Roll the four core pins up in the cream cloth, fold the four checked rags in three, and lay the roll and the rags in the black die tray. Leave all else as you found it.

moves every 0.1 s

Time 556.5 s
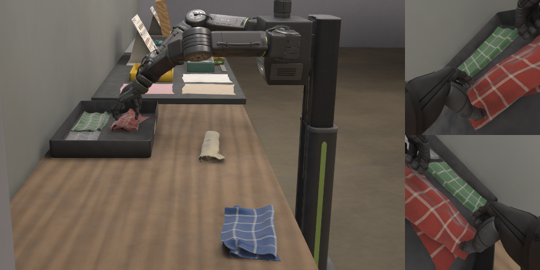C516 R428628808501600500400501496050t513508605i518571605m503570606r489569602l477571592e493549862 L429627766501600500600499503058t513496604i518425605m503426605r490427602l477426592e495552712

R510500501t500503500i500496500m500496500r500497500 L509500499500500498500t500495500i500504500m500505500r500503500l500504500
R510499501500500498500t500503500i500495500m500496500r500496500l500497500 L509500498500500498500t500494500i500505500m500505500r500505500l500504500
R510500500500499498500t500503500i500495500l500498500 L509500498500501497500i500504500m500505500l500503500e501497498
R510500500500499497500t500504500i500495500m500496500r500497500l500497500 L510500498500501497500t500495500i500504500m500505500r500505500l500504500e501496498
R511501501t500504500i500496500r500497500l500497500 L510501497t500495500i500505500m500505500l500504500
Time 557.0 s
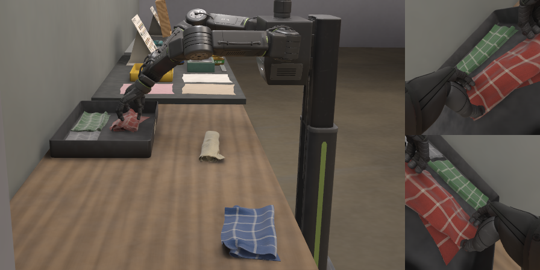C516 R432628809504600500400504495039t513513605i518564606m503564606r489565602l477566592e494548864 L432628765504600500600496502044t513489604i518431605m503434605r490434602l477432592e496551710

R511501501500500498500t500505500i500496500m500496500r500497500l500496500 L510502496500500498500i500505500m500505500r500505500l500504500
R512502502501500498500t500502500i500498500m500498500r500496500l500496500 L511502496500500498500t500496500i500505500m500504500l500503500
R512502502501500497500t500508498i500495499m500496499 L511502496500500497500t500496500i500505500m500504500r500505500l500504500
R513502501500499497500t500503500i500498500m500498500 L511503496500501497500t500496500i500505500m500503500
R510502501t500506499i500497499m500498499r500499500 L509503497t500496500i500504500
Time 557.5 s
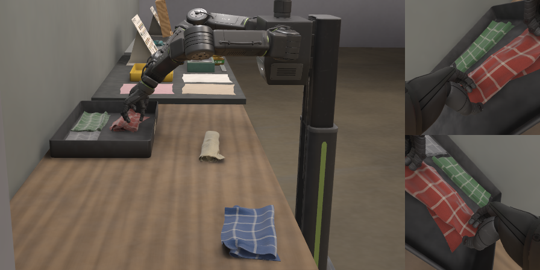C516 R436629809508600500400508495027t513519604i518559605m503560605r489560602l477562592e494548866 L437629764507600500600493502031t513483604i518439605m503440605r490440602l477438592e497551708

Rt501512498i500494499m500496499 Lt500496500
Rt500499500i500501500m500499500 L503500499t501489498i500506499m500504499
Ri500502501m500501501 Lt500498500i500502500m500501500
Lt500502500i500499500
Rm500501500 Lm500498500
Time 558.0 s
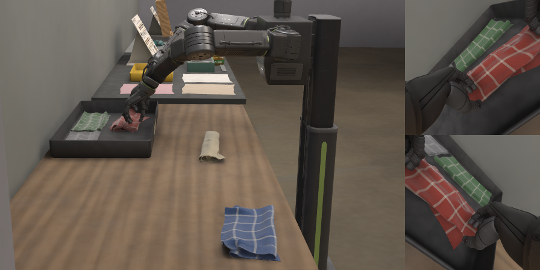C516 R437629809508600500400508495027t513520604i518559605m503559606r489560602l477562592e495548867 L437629763508600500600492501025t513479604i518442605m503442605r490440602l477438592e497551707

Lm500499500
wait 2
R502501500 L502501500
R502503500500500501500 L502504500500500502500
R502506500500500502500 L503506500
R501507500500500503500 L503507500501500503500
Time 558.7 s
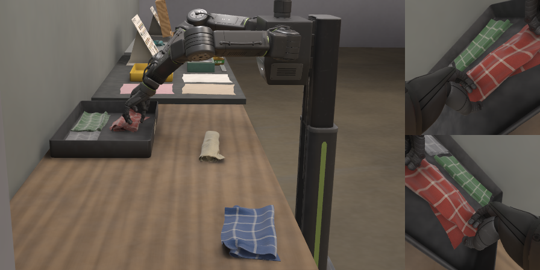C516 R437630809507600500400507495028t513519604i518559606m503559605r489560602l477562592e495548867 L438630763507600500600493502028t513481604i518440605m503441605r490440602l477438592e497552707

R501508500500500504500 L502507500501500503500
R502508500 L502508500501499504500
R502508501500500503500 L503508500500499504500
R502508501500500503500e499504498 L503508500500500504500
R501507501500500503500 L503507500500500503500
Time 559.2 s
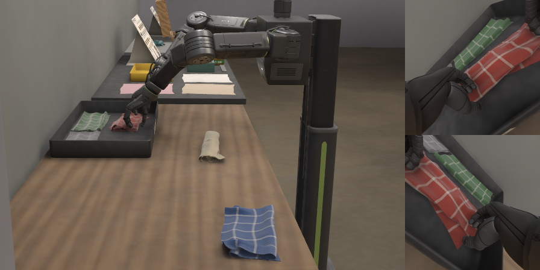C516 R437633810503600500400503495028t513519604i518559606m503559605r489560602l477562592e495551867 L438634763502600500600498502028t513481604i518440605m503441605r490440602l477438592e497554706

R502506500 L502506500
L502504500500500502500
R501501500500500501500 L501502500500500501500
hold
hold
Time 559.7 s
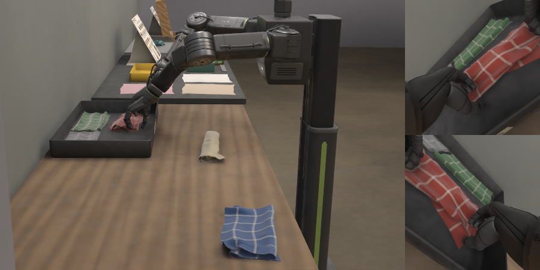C516 R437635810501600500400501495028t513519604i518559606m503559605r489560602l477562592e494552867 L438635763499600500600501502028t513481604i518441605m503441605r490440602l477438592e497556706

hold
R500501500500500497500 L501501499500500498500
R500501500500501495500t500502500i500498499m500498500r500498500l500497500 L501501499500500497500t500498500i500502500m500502500r500502500l500502500
R499501500500501495500t500505499i500497499m500499500r500494500l500493500 L500501500500500497500t500497500m500501500r500505500l500506500
R498502500t500502500i500498500m500499500r500498500l500498500 L499501500t501491499i500504500m500502500r500505500
R498501499t500501500i500500501r500496500l500496500 L499501500t500497500m500503500r500503500l500503500
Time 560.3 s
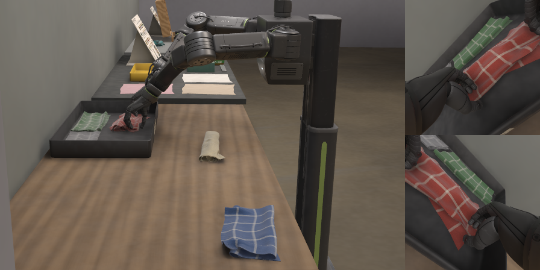C516 R437635810505600500400505495022t513522604i518557605m503557604r489556602l477557592e494551866 L438635763502600501600498502023t513478604i518442605m503443605r490444602l477443592e497555707

R498501500t501506499i500498500m500499500r500497500 L498501500t500497499m500501500r500503500l500503500
R498502500t500503500i500498500m500497501l500497500 L498501500t499502501m500501501r500502500
R497502500i500496500r500496500l500496500 L498501500t499498501i500504500m500504501r500504500l500504500
R497501499t499501501m500497501 L498501500t500498501
R497501499t500502501i500497501m500497501r500495500l500495500 L497501500t500495500i500504500m500504500r500504500l500504500
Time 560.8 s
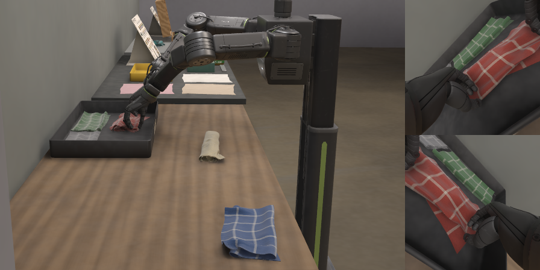C516 R435635810505600500400505495014t513525604i518552605m503552604r489552602l477553592e494552865 L437635763502600500600498502015t512475605i518448605m503448605r490449602l477447592e497556707

R498501500t500503501i500497501m500497501l500497500 L497501499t500495500i500504500m500504500r500503500e497498505
R498502500t500505500i500497501m500497501r500495500l500495500 L498501499t500497499i499500500m500500501r500504500l500504500e497498505
R498502500t500506499i500495500m500496500r500495500l500494500 L498501499t501491497i500503499m500502500r500504500l500504500e499499504
R498502500t500507499i500495500m500496500r500495500l500494500 L498501500t502483494i500507498m500504499r500504500l500504500e499502503
Rt500508499i500494499m500496500r500495500l500494500 Lt502481492i500509497m500505498
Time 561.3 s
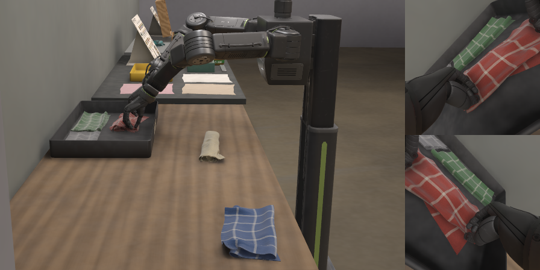C516 R434635810505600500400505495007t512527605i518546606m503547605r489545602l477546592e494552864 L435635763502600500600498502000t513464602i518453604m504453604r490454602l476453592e496555708

Rt501503499i500494499m500496500r500494500l500494500 Lt501487494
Ri500494498m500496500r500495500 Lt501490495i499507497r500501500l500501500
R501502500i500495499m500496501 Lt500509504i500498501m500499502r500502500l500503500
Ri500496499m500496501 Lt500506504i500501501m500501502r500505500l500506500
Lt500503503m500502501r500505500
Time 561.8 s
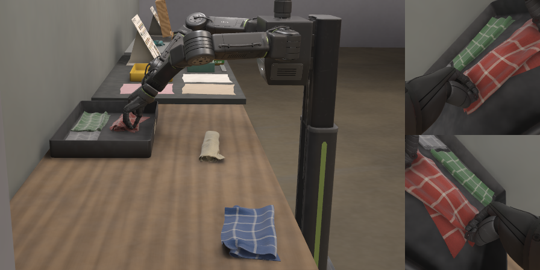C516 R434635809505600500400505495000t512528605i518541605m504540605r489538602l477540592e493552864 L435635763502600501600498502000t512465603i518454604m503455604r489457602l476456592e496555709

R501500500t502511497i499497499m500499499 L501500500t500498501i500502501m500503501r500505500
Rt503520494i499492497m500497498 L501500500t500496501i500503501m500504501
Rt503525491i499490495m500496497 L501500500t500495500i500504500
Lt500494499i500505499m500505500
Rt502523491i497489495m501494497 Lt501492498m500503499
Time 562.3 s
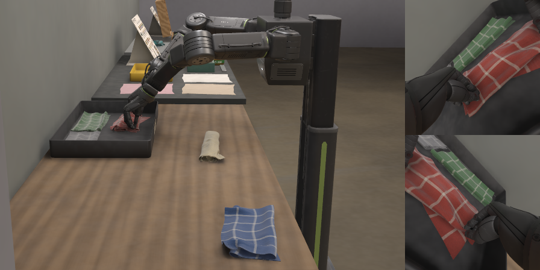C516 R434635809506600500400506495000t513532604i521540605m503539605r489538602l477540592e493552864 L435635763502600500600498502000t512465606i518457606m503459606r489462602l476460592e496555709

Lt502484495i499509497m500504498
Lt503475490i498513495m501506497
Ri498487494m501494497 Lt503474489i498514494m501507497
hold
R501500500
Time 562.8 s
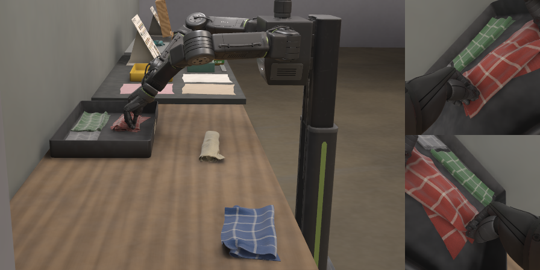C516 R434635809506600500400506495000t511533604i518541605m504538604r489538602l477540592e493552864 L435635763502600500600498502000t512461605i518458606m504461605r489462602l476460592e496555709

hold
Rt503521491
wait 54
R501496500500500502500
R501493500500500503500
R502489499500499504500
R503488499500499505500
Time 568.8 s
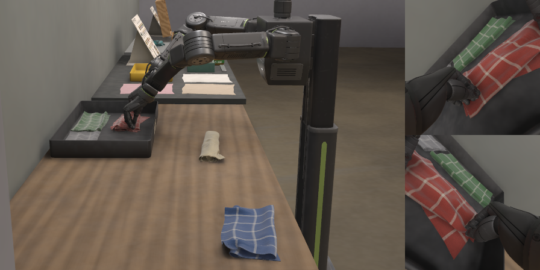C516 R434634809503600500400503495000t512534604i519541605m504536604r489538602l477540592e494551865 L435635763502600500600498502000t512461605i519458605m504462605r489462602l476460592e496555709

R503487499500499506500
R504488499499500506500
R504488499499500506500
R505489499500500506500
R506490499500500507500
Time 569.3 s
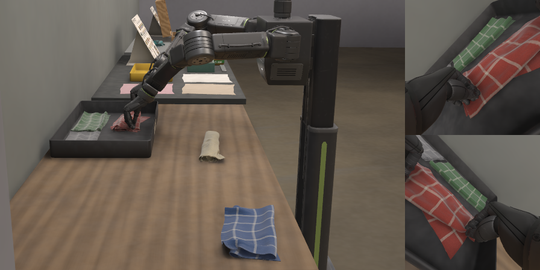C516 R435629809495600500400495494000t512534604i519541605m504536604r489538602l477540592e495550868 L435635763502600500600498502000t512461605i519458605m504462605r489462602l476460592e496555709

R507492499500500507500
R507495500500500507500
R508497501500500507500
R509499500500500506500e502503505
R510499500499500506500e501501502
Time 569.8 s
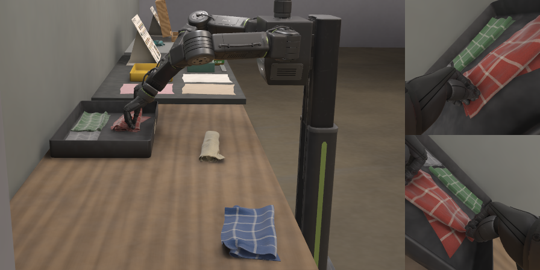C516 R437627809484599500401485494000t512534604i519541605m504536604r489538602l477540592e496550871 L435635763502600501600498502000t512461605i519459605m504462605r489462602l476460592e496555709

R510499500499500505500e501501502
R510499500499500504500e502503505
Re501503503
R504500501500500501500
hold
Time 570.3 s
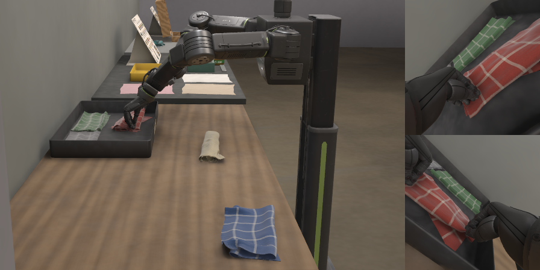C516 R440627809479598499402479495000t512535604i519541605m504536604r489538602l477540592e497551872 L435635763502600501600498502000t512461605i519459605m504462605r489462602l476460592e496555709

R501499500
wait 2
R504501501500500499500
R507504501500500497500
R510507502500500496500
R511508502501500494500
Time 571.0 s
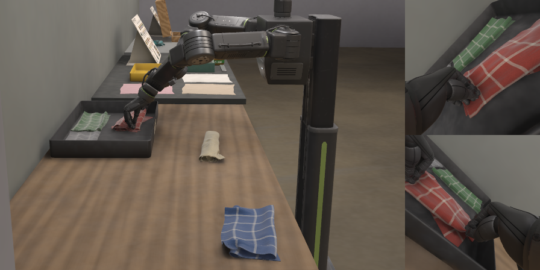C516 R442628809482598499402482495000t512535604i519541605m504536604r489538602l477540592e497551872 L435635764502600501600498502000t512461605i519459605m504462605r489462602l476460592e496555709

R510509502501500494500
R508509502501500493500
R506509502500500493500
R504508502500500493500
R503507501500500494500
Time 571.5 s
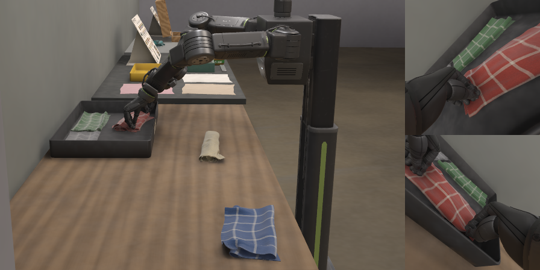C516 R445632810491600500401491495000t512535604i519542605m504537604r489538602l477540592e497552872 L435635764502600501600498502000t512461605i519459605m504462605r489462602l476460592e496555709

R502506501500500495500
hold
hold
hold
hold
R500500501t502518492i497488495m500497499r500501500l500501500
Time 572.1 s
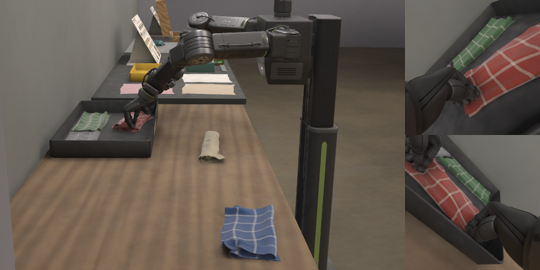C516 R445633810496600500400496495000t512535604i519542605m504537604r489538602l477540592e497552872 L435635764502600501600498502000t512461605i519459605m504462605r489462602l476460592e496555709

R498500501t501511496i498493497m499501500r500503500l500503500
R497501501t500498500i498504500m500511502r500509500l500511500
R497501500t500498500i496504500m499507501r500506500l501504499 Lm500506497
R497500500t501492501i498510501m500510501r500509500l500509500 L501498499t502484493i497509496m500503498r500498500l500498500
R497500500t501497500i499506499m499503500r500502500l500502500 L501495499t501493497i498505498m500500499
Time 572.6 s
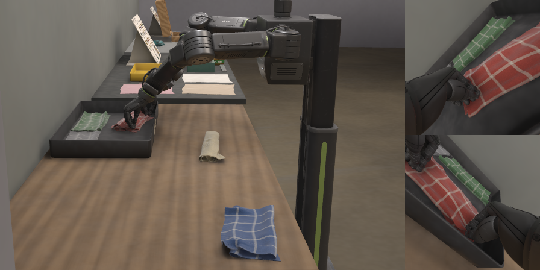C516 R444634810496600500400496495002t513531605i517545606m504546605r489547602l477548592e496552871 L435635764502600500600498502000t511461605i518458605m503462605r490461602l477459592e496555709

R497500499t500493500i499512497m500507500r500506500l500506500 L501493499t501506500i499496500m500491501r500491500l500493500
R497499499t500499500i500502498m500501500r500501500l500501500 L501491499t501501500i500499500m500497500r500497500l500498500
R498494499t500495500i501506500m500506500r500506500l500506500e498495495 L501491500t501506500i500495500m500493500r500493500l501495500
R498488500t500497500 L501491500t501501500i500498500m500499500r500499500l500499500
R498485500t500492500i500508501m500509500r500509500l500510500 L501492500t502506500i500493500m500494500r500494500l500494500
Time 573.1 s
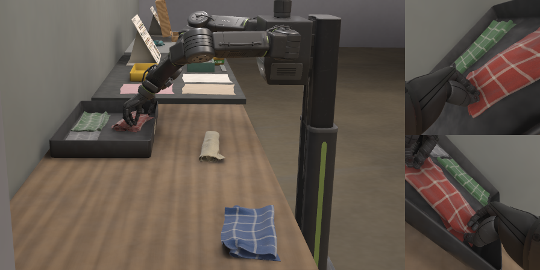C516 R442632810496600500400496495015t512525605i518554605m503553605r489554602l477555592e496551871 L435632763502600500600498502000t511467605i518458605m503455605r489454602l477454592e497553708

R497485500t500498500i500502500m500502500r500502500l500503500 L501492500t501500499i500496500m500499500r500499500l500499500
R496488500501500498500t500494500i500505500m500506500r500506500l500506500 L501492500500500499500t501505500i500492500m500495500r500494500l500494500
R495490499501500497500t500498500i500501500m500502500r500502500l500501500 L500492500t500501500i500497500m500499500r500499500l500498500
R495492499501500496500t500493500i500507500m500507500r500507500l500507500 L498492500500500498500t500507500i500493500m500494500r500494500l500494500
R495494499500500496500t500498500i500502500m500502500r500501500l500501500 L497493501t500502500i500498500m500498500r500499500l500498500
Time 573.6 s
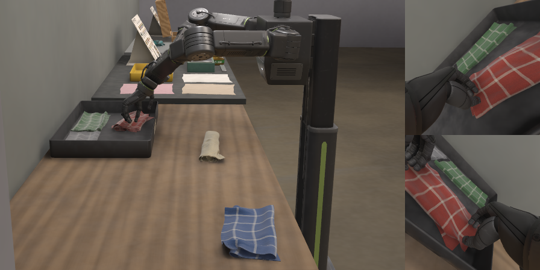C516 R440628810499600500400499495027t512519605i518559605m503559605r489560602l477561592e496547870 L435629763503600500600497502008t512471605i518451605m503450605r489450602l477448592e497551708

R494495500500500495500t500494500i500506500m500506500r500506500l500506500 L496493501500500498500t500507500i500493500m500493500r500494500l500493500
R493495499500500495500t500498500i500501500m500501500r500501500l500501500 L496493502t500502500i500498500m500499500r500499500l500498500
R493496499500500495500t500493500i500507500m500507500r500507500l500507500 L496493502500500498500t500507500i500494500m500494500r500493500l500493500
R493496499500500495500t500491500i500509500m500509500r500509500l500507500 L496494502t500510500i500490500m500490500r500489500l500490500
Rm500508500 L497496501t500515500i500485500m500485500r500486500l500488500
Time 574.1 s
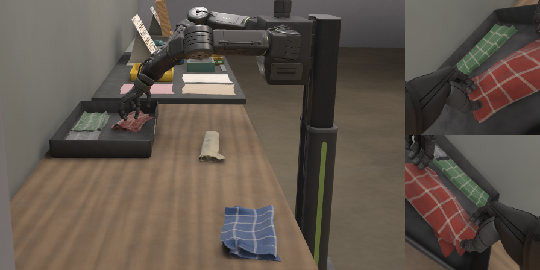C516 R437626810507600500400507495047t512510605i518569606m503569605r489570603l477571592e495546868 L432626764506600500600493502029t512481605i518440606m503440605r489439602l477437592e496550709

Rl500503500 Lt500514500i500486500m500486500r500488500l500486499
Rl500502500 Lr500491500
hold
hold
R501500500
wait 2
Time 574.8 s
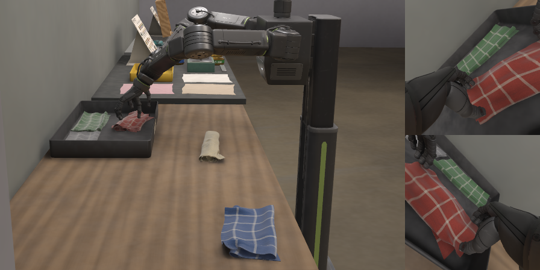C516 R437626810508600500400508495053t512507605i518572605m503572605r489573602l477574592e495546867 L432626764506600500600494502052t512493605i518428606m503428605r489428602l477426591e496550710

R501500499500500499500 L500500501500500498500
R501501499500500498500 L498500502500500497500
R500503498500500497500 L497502503500500496500
R500504498501500496500 L496504503500500495500
R500506498500500495500 L496506504500500495500
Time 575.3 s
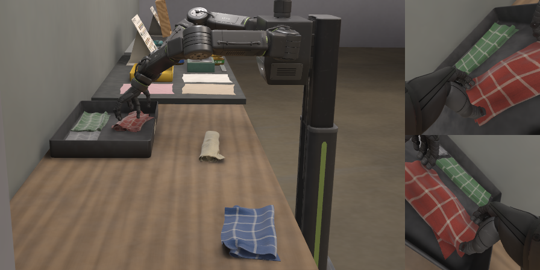C516 R437627809511599501401511495053t512507605i518572605m503572605r489573602l477574592e495547866 L431627765511599500599489502052t512493605i518428606m503428605r489428602l477426591e496551712

R500508499500500495500e496503490 L497507503500500495500
R501510499500500495500e497505492 L498509502500500495500
R501511500e496506491 L500510501
R501510500e497508494 L500511500500500498500
R501510500500500499500 L501510499
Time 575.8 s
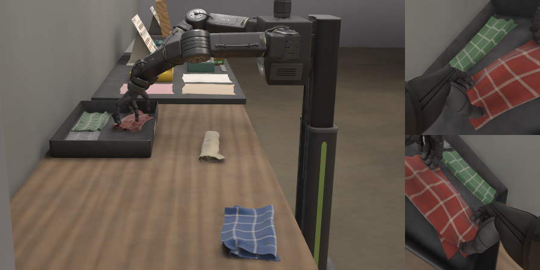C516 R436631809517599501402517495053t512507605i518572605m503572605r489573602l477574592e493548863 L430631766517598500598483502052t512493605i518428606m503428605r489428602l477426591e495555715

L501508499
hold
L501501500
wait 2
R501500500
hold
R501501500
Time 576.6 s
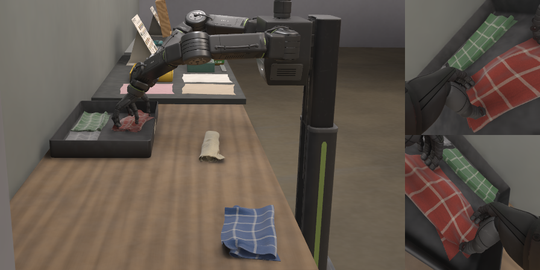C516 R436633809517598501402517495053t512507605i518572605m503572605r489573602l477574592e493550863 L430633766517598500598483502052t512493605i518428606m503428605r489428602l477426591e494556716

L502500500
R502502500 L502501500
hold
R501502500
R499502500 L500500499
